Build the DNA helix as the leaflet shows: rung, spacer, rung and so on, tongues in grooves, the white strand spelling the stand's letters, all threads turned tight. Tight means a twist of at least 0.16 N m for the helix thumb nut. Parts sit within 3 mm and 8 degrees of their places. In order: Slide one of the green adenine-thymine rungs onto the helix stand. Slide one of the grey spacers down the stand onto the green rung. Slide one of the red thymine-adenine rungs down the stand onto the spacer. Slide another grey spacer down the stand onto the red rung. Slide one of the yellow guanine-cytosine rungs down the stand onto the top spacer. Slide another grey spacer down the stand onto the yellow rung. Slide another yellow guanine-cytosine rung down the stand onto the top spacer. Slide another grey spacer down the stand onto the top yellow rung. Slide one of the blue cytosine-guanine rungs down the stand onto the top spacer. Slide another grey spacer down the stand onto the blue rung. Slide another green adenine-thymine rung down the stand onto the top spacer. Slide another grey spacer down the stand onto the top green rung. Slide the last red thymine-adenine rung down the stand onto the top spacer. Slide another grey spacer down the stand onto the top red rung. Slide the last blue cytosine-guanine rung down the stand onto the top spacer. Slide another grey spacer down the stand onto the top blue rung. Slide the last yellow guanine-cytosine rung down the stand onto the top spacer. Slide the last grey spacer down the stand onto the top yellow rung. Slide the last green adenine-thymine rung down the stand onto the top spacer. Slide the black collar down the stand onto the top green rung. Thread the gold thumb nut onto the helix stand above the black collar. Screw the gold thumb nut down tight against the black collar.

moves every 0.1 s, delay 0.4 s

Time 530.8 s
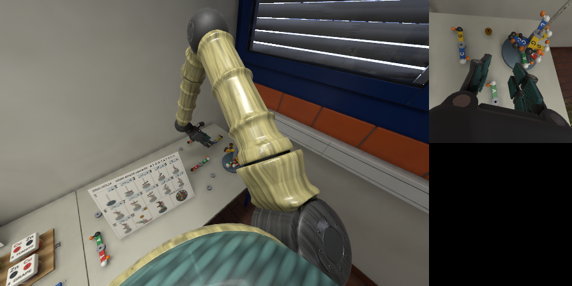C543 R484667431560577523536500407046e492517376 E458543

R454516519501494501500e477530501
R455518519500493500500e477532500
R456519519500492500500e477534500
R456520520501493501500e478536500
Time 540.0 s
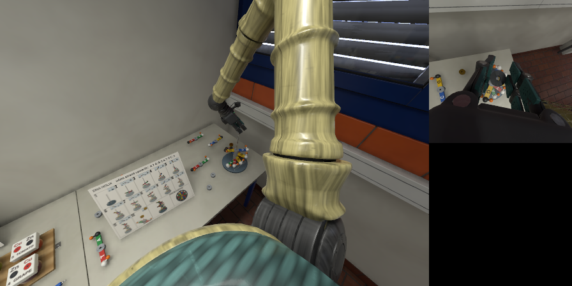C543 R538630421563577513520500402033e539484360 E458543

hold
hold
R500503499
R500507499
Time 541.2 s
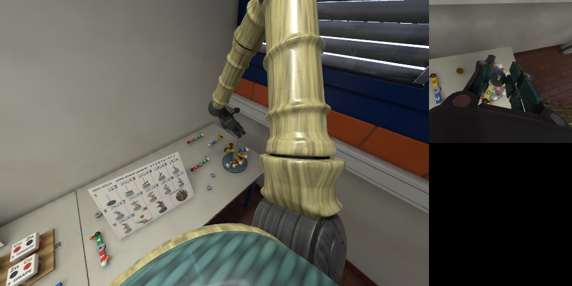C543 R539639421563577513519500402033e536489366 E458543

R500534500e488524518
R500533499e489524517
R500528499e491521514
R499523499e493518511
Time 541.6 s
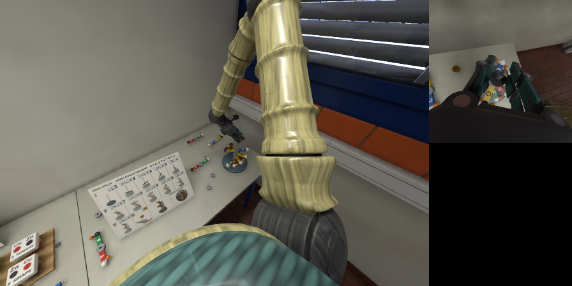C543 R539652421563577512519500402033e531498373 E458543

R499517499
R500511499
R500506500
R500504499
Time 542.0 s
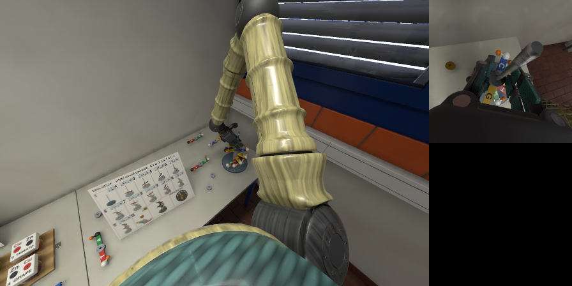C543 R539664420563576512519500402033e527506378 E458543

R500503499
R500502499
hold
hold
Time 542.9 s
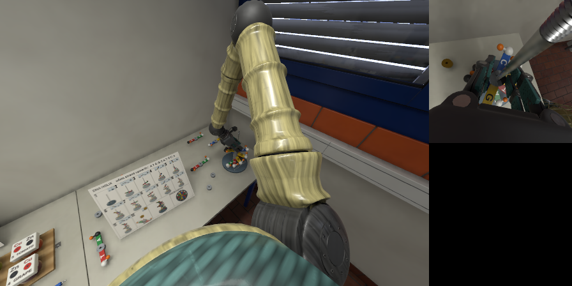C543 R539669421563577513520500402033e525511381 E458543

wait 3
R500499500500500500513
hold
hold
R499500499
R498499498
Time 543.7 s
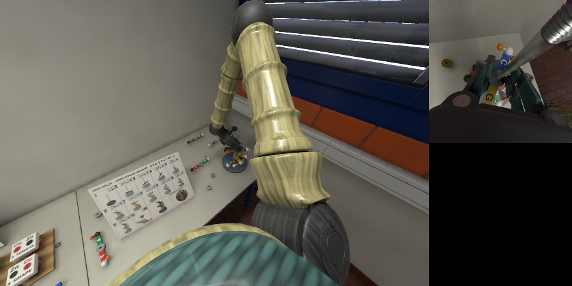C543 R539669421563577513520500402033e525511381 E458543

R492495497
R483491496
R473484494
R466479493e489487490
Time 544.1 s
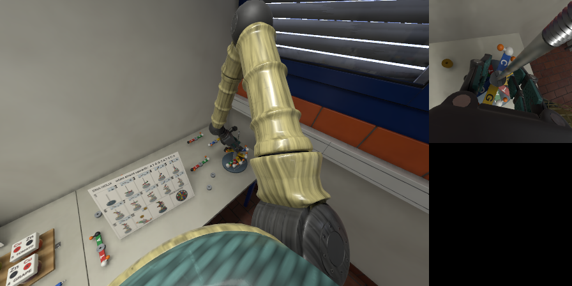C543 R539669421563577513520500402046e525511381 E458543

R459476494500497500500e488486489
R455477498500493500500e483487488
R452482504500492500500e479492490
R451488511500492500500e478499494
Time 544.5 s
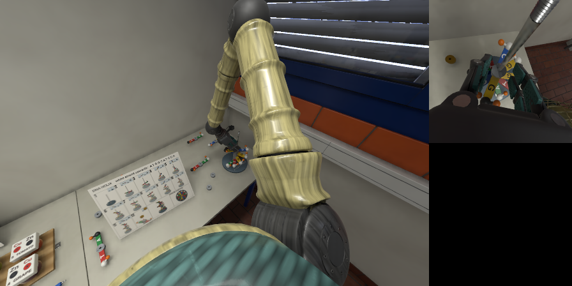C543 R530664419563577513520500402046e520506377 E458543

R453495520499491500500e478507500
R456502527499491500500e478514504
R459508531500491500500e479520507
R462512534501491500500e480523509
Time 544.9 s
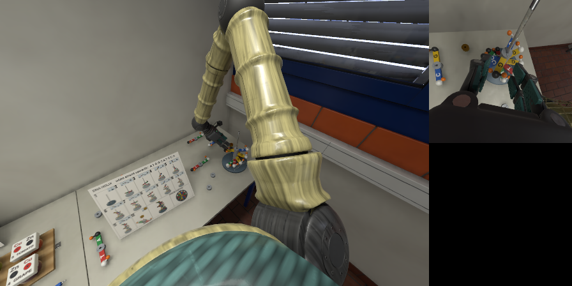C543 R510655420561577519529501404046e512502374 E458543

R465515537501491500500e481526511
R467517538500491501500e482528511
R470520539500491501500e483531511
R472521540501491501500e485533511
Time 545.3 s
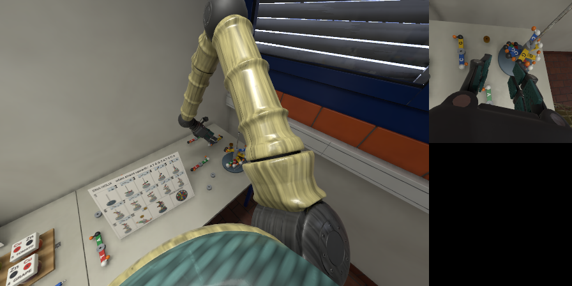C543 R492657432559577526541499409046e503510376 E458543

R474523540501490500500e486535511
R475524540501490500500e487536511
R476525541501491501500
R477526541501491501500
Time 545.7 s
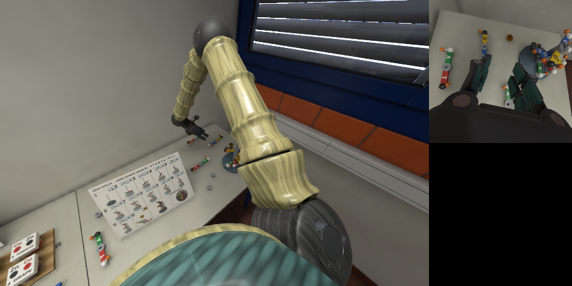C543 R478665448555577533552499415046e495524381 E458543

R479528540501490501500
R482529538501490501500e492544509
R486527533501492501500e495542508
R491525527502493501500e496535505
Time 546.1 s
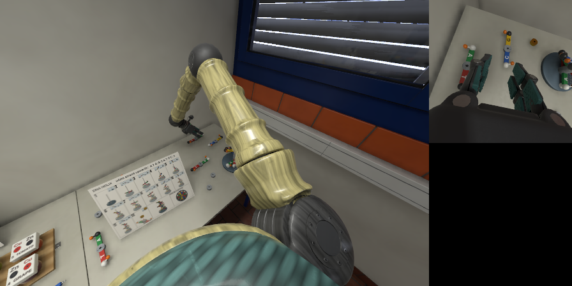C543 R467675466550577540563499422046e489542386 E458543

R494520519
R497514511501497500500
R500508506
R501504502
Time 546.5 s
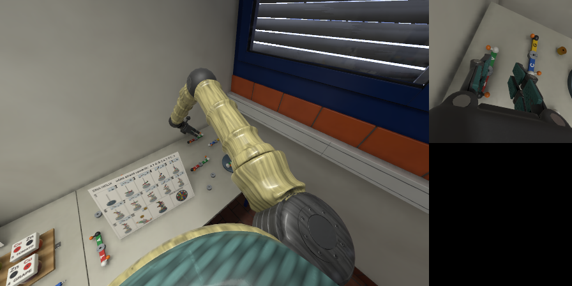C543 R459688481545577545571499430046e486559389 E458543

hold
hold
R500500500
R503507503
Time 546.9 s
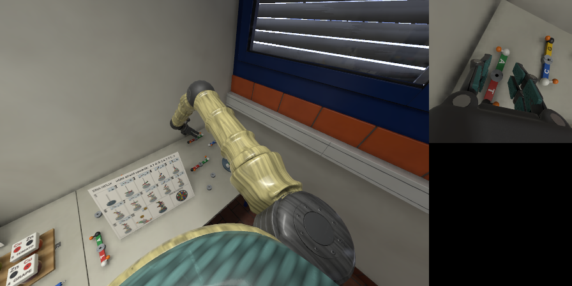C543 R458694486544577547574499433046e485566389 E458543

R506515505
R505519504
R502517502
R500513500
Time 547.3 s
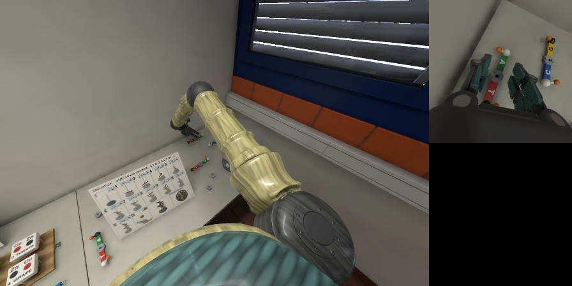C543 R459695487543577548574500433046e485567390 E458543

R500509499
R500505500
R501504500
hold
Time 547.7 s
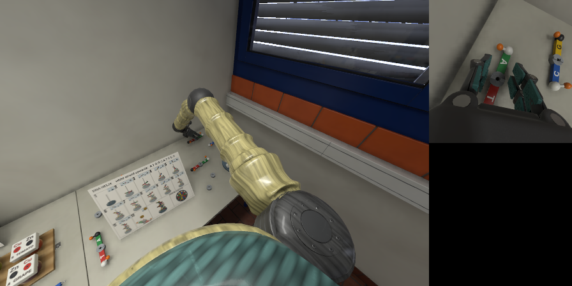C543 R460702488543577547574500433046e485574389 E458543

hold
hold
hold
hold
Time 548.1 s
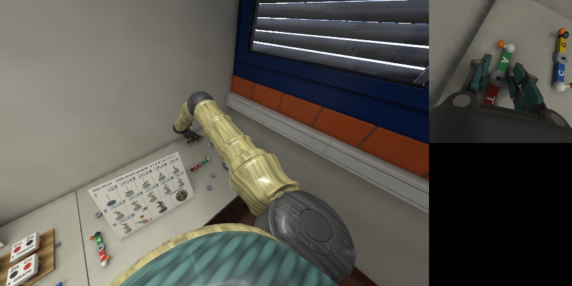C543 R460704488543577548574500433046e484576389 E458543

R500499499500500500460
R500499499500500500460
R499499500500500500460
R499500500500500500467
hold
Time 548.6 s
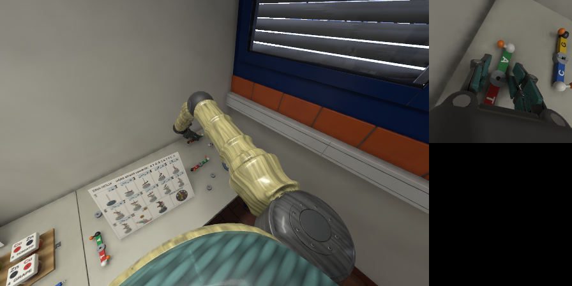C543 R460704488543577548574500433046e485576389 E458543

hold
hold
hold
R500494499
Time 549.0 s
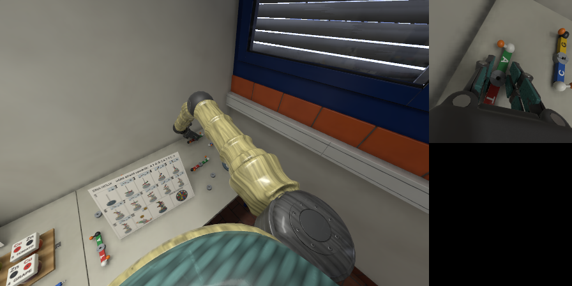C543 R460704488543577548574500433033e484576389 E458543

R500486499e506486501
R501473499
R502463498
R506454494
R511450489e516448498
R517448485e521445497
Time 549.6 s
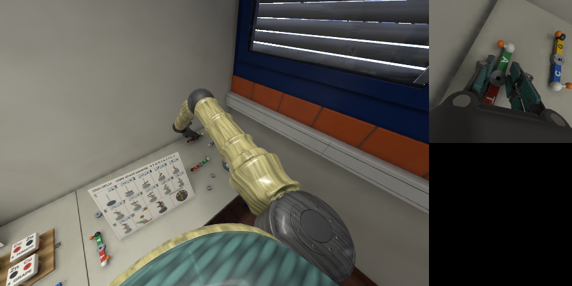C543 R461699488543577548574500433033e486570390 E458543

R522451482e523445494
R525454478e523445491
R527457476e524448489
R530459474e526450487
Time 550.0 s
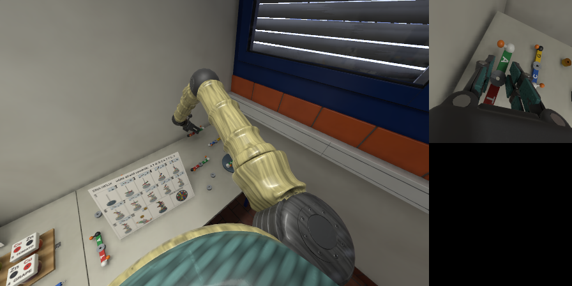C543 R465678484543577548575500433033e492548389 E458543

R532460474e527453486
R532462473e528456484
R533464471e529458483
R535467470e529460481
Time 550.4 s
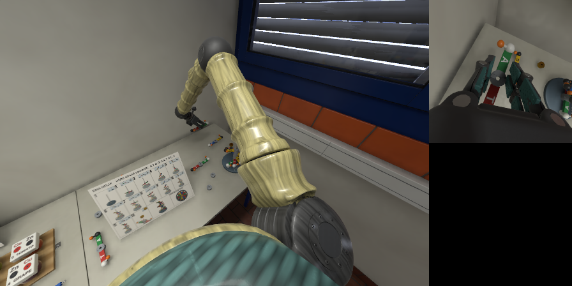C543 R477659474542577548575501433033e503525384 E458543

R536468470e529462480
R536470469e530465479
R536471468500501499500e530466477
R538474468e530468476
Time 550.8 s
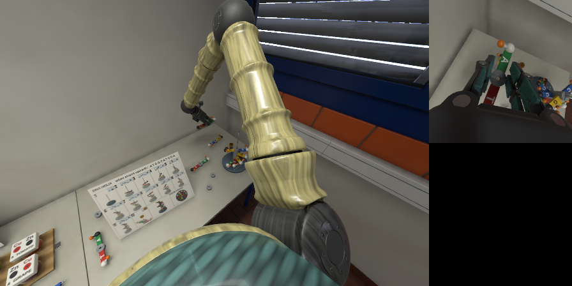C543 R491644461542577548574501433033e515505376 E458543

R539475467e531470475
R540478466e531472474
R541481465e530475474
R541485465e529478475
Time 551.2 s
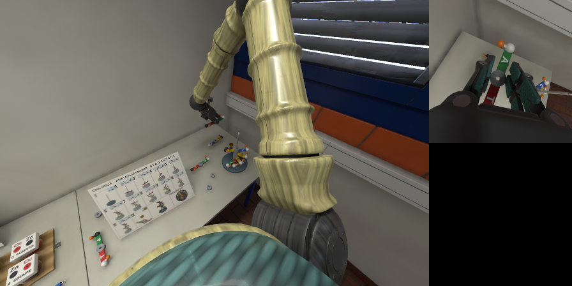C543 R507632448543577548574501433033e529490366 E458543

R540490466e527482476
R535498470500502499500e521488483
R529504476e515494491
R519509484
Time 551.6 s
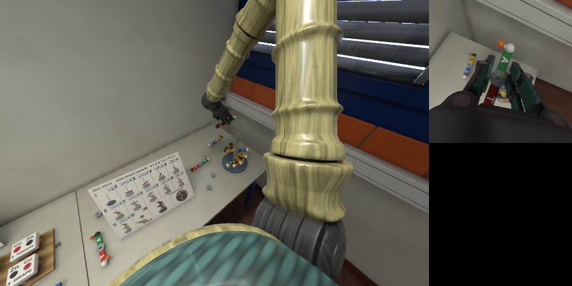C543 R524624433543577548574501433033e543479355 E458543

R509511491
R504509496
R502505498
R501503499
